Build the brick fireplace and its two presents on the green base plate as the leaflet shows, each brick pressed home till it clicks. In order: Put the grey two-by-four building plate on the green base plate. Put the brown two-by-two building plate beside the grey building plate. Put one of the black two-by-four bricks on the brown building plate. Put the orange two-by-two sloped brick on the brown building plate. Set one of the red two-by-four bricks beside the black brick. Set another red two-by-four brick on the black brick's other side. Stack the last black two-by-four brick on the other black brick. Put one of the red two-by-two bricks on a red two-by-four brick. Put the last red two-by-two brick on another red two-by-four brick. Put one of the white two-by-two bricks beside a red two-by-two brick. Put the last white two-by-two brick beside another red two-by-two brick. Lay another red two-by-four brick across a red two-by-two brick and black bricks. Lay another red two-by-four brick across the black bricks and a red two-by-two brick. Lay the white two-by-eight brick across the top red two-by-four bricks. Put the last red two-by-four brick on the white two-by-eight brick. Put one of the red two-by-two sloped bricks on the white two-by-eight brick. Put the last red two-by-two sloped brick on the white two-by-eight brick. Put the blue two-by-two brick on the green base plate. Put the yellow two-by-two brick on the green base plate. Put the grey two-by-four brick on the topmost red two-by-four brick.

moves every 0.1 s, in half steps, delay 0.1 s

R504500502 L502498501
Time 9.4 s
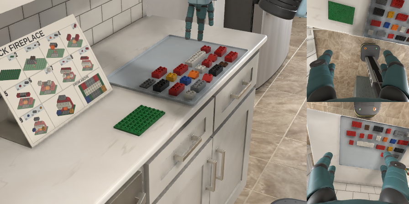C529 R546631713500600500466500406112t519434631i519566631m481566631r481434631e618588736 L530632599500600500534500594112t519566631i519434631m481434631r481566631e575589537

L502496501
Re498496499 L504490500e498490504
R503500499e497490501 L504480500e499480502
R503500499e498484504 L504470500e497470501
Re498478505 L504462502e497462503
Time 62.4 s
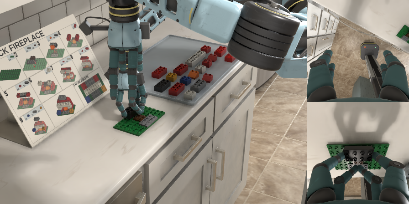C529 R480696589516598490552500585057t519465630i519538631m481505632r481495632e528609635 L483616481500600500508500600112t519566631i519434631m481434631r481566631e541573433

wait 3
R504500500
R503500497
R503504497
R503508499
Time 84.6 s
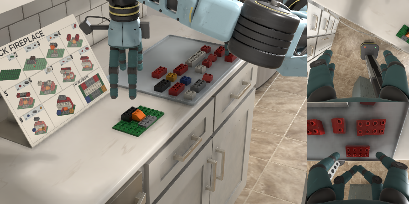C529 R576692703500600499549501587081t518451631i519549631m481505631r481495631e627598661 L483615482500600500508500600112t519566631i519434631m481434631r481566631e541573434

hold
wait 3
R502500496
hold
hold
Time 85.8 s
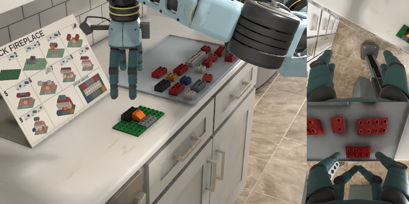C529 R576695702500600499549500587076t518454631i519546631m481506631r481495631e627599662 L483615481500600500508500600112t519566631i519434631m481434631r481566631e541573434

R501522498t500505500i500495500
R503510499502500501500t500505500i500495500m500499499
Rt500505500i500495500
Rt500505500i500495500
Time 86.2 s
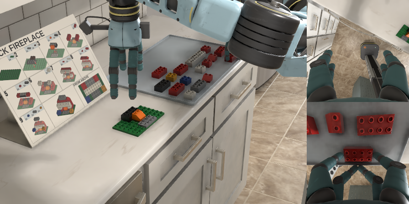C529 R576699702500600500549500587065t518460631i519541631m481507632r481493632e625600663 L483615481500600500508500600112t519566631i519434631m481434631r481566631e541573434

Rt500505500i500495500r500501500
Rt500502500i500496500m500497498r500503498
Rt500506499i500488499m500490495r500510495
Rt500511498i500481497m500484491r500517491
R503500499t500512498i500480497m500483491r500517491
Rt500513498i500480497m500482491r500517491
Rr500518491
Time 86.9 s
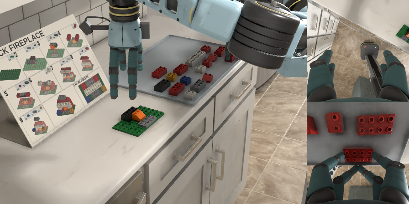C529 R577699702500600500549500587058t518464631i519538631m481506630r481495630e625600663 L483615481500600500508500600112t519566631i519434631m481434631r481566631e541573434

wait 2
R503488499
R499474497
R489456484500502500500e515490491
R474442464500506500500e521484487
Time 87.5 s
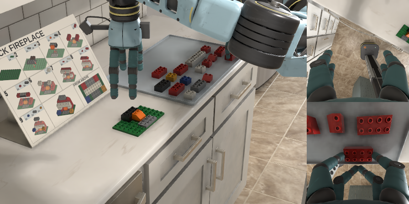C529 R576696702500600500549500587058t518464631i519538631m481506631r481495631e626599662 L483615482500600500508500600112t519566631i519434631m481434631r481566631e541573434

R450440434500514500500e515486491
R429446407500522500500e503488499
R412458389500530500500e487494510
R404470381497534501500e471498520
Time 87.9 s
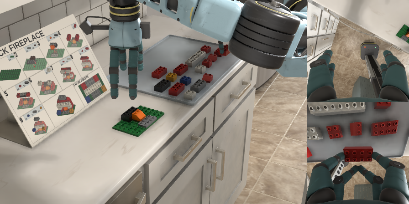C529 R567687691500600501556499583058t518464631i519538631m481506631r481495631e628597661 L483615481500600500508500600112t519566631i519434631m481434631r481566631e541573434

R402480376497540501500e455506528
R402486376497542501500e436510535
R402488376499546502500e419512539
R403492374499548502500e401508541
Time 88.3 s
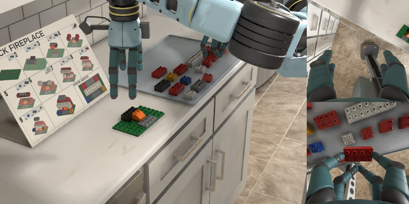C529 R550684671500600500574499568058t518464631i519538631m481506631r481495631e622597665 L483615481500600500508500600112t519566631i519434631m481434631r481566631e541573434

R403494374499552502500e382504539
R403496374497552501500e362498535
R402496376497554501500
R403498374497554501500
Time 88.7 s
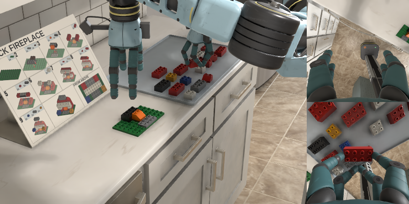C529 R533683650500600501590499543058t518464631i519538631m481506631r481495631e603598672 L483615481500600500508500600112t519566631i519434631m481434631r481566631e541573434

R403498374499556502500e326484493
R403500374499556502500
R402498376499554502500
R400498375497554501500
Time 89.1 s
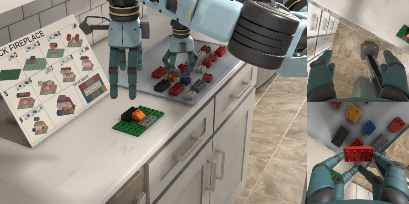C529 R516683629500600501599499511058t518464631i519538631m481506631r481495631e574596672 L483615481500600500508500600112t519566631i519434631m481434631r481566631e541573433

R401498373497552501500
R401498373497550501500
R403498374499548502500e377510402
R403500374499546502500e388508391
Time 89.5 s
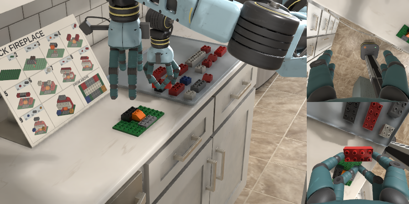C529 R497683605501600501598499478058t518464631i519538631m481506631r481495631e543596657 L483616481500600500508500600112t519566631i519434631m481434631r481566631e541573433

R404502376498542504500e402518385
R407506380498536504500e417524380
R414510392498530504500
R426516406498524504500
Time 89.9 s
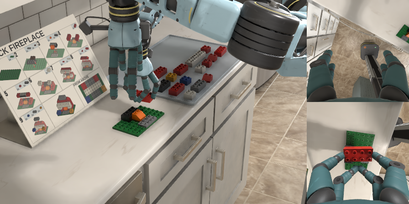C529 R482684587501600501591499459058t518464631i519538631m481506631r481495631e531598642 L483616481500600500508500600112t519566631i519434631m481434631r481566631e541573433

R443522427498518504500
R458526446498514504500
R474526469
R488522488
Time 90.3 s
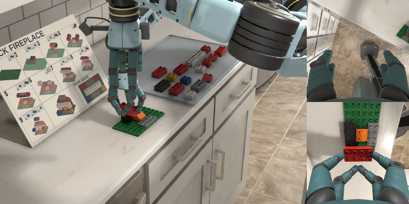C529 R472688574501600501586500449058t518464631i519538631m481506631r481495631e523603625 L483616481500600500508500600112t519566631i519434631m481434631r481566631e541573433

R496516500
hold
R501502503
hold
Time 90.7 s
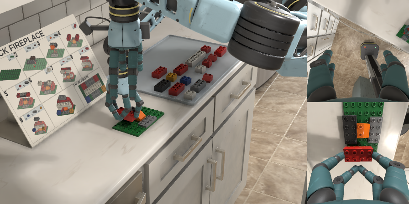C529 R471690573500600500586500448058t518464631i519538631m481506631r481495631e523605622 L483616481500600500508500600112t519566631i519434631m481434631r481566631e541573433

hold
hold
hold
R504498506
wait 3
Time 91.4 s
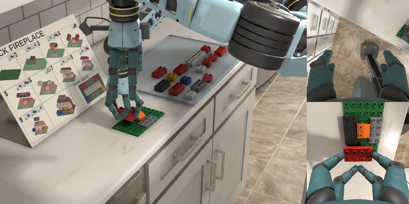C529 R471690574500600500586500448058t518464631i519538631m481506631r481495631e523605622 L483616481500600500508500600112t519566631i519434631m481434631r481566631e541573433

hold
R501504503t500520496i500469492m500473483r500526483
R500510504499500502500t500528492i500457485m500464473r500535473
R500520504t500528492i500456484m500464472r500536472
R500526504t500529492i500455484m500463472r500537471
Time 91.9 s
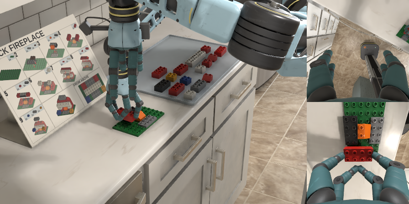C529 R471691574499600500586500448057t518465630i519538631m481505630r481495631e523606622 L483616481500600500508500600112t519566631i519434631m481434631r481566631e541573433

R501526503t500528492
R502520501
R504512502
hold
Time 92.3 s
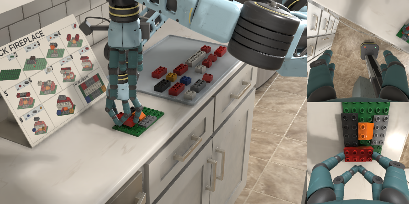C529 R471696574499600500586501448057t518465630i519538631m481505631r481496631e523608621 L483616481500600500508500600112t519566631i519434631m481434631r481566631e541573433

hold
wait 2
R501500503
R503502503498502499500
R504506502
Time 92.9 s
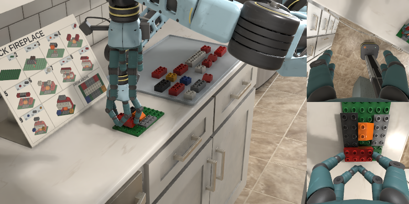C529 R471696574499600500586501448057t518465630i519538631m481505631r481495631e523609621 L483616481500600500508500600112t519566631i519434631m481434631r481566631e541573433

R504508502
R504506502500500500500
hold
R504502500
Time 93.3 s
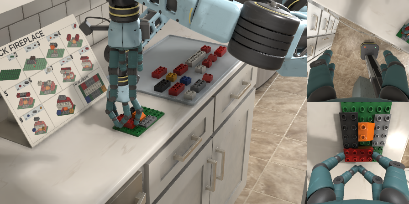C529 R471697574500600499585500448057t518465630i519538631m481505631r481495631e523609621 L483616481500600500508500600112t519566631i519434631m481434631r481566631e541573433

R505502498
R502500501
R497500503
R499502506
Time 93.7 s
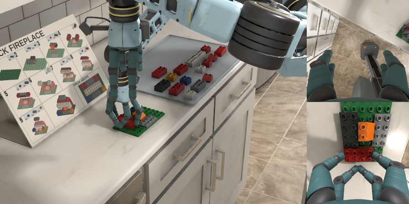C529 R471697574500600499585500448057t518465630i519538631m481505631r481495631e523609620 L483616481500600500508500600112t519566631i519434631m481434631r481566631e541573433

R503502508
R507504505
R506506501
R504520500
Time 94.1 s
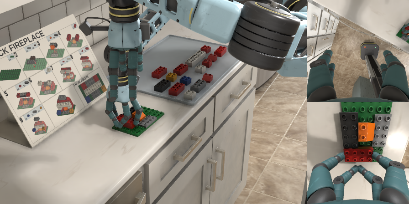C529 R471698574500600499585500448057t518465630i519538631m481505631r481495631e523610621 L483616481500600500508500600112t519566631i519434631m481434631r481566631e541573433

R504532500
R504532502
hold
R503512503
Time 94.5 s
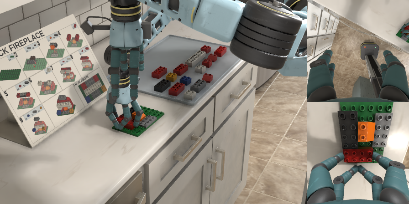C529 R471699574500600500585500448056t518464630i519537630m481505631r481495631e523611619 L484615481500600500508500600112t519566631i519434631m481434631r481566631e541573433

R503500503
R503498503
hold
hold
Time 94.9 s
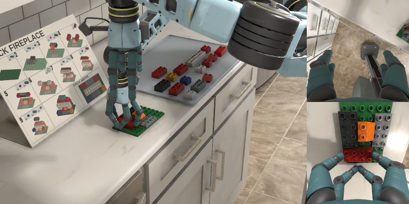C529 R471699574500600500585500448057t518464630i519537631m481505631r481495631e523610619 L482616481501600500508500600112t519566631i519434631m481434631r481566631e541573433

hold
hold
hold
Rt500485500i500504500
Rt500477499i500516499
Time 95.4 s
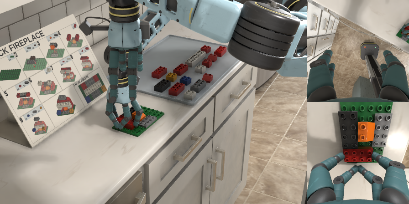C529 R471699574500600499585500448057t518464630i519537631m481505631r481495631e523610620 L483616481500600500508500600112t519566631i519434631m481434631r481566631e541573433

Rt500473497
Rt500485498i500516498
Rt500503501i500505500
Rt500511502i500499501
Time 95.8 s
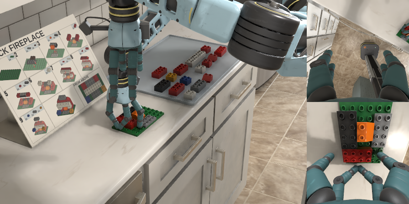C529 R471699574500600499585500448097t518439628i519552630m481505631r481495631e524610620 L483616481500600500508500600112t519566631i519434631m481434631r481566631e541573433

Rt500511502i500496501
Ri500497501
hold
hold
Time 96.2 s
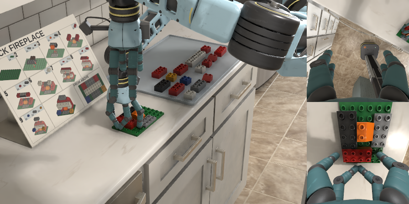C529 R471699574500600499585500448082t518451631i519549631m481505631r481495631e524610620 L483616481500600500508500600112t519566631i519434631m481434631r481566631e541573433

R502488501
R505474504
R516456523500496500500
R534446548500490500500
R555446583500482500500
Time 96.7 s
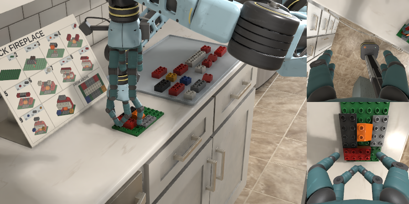C529 R471695575499600499586500448082t518451631i519549631m481505631r481495631e524608623 L483616481500600500508500600112t519566631i519434631m481434631r481566631e541573433

R574456609500476500500
R586468628501470498500
R592478633501464498500e580466621
R594484634502458496500e589472610
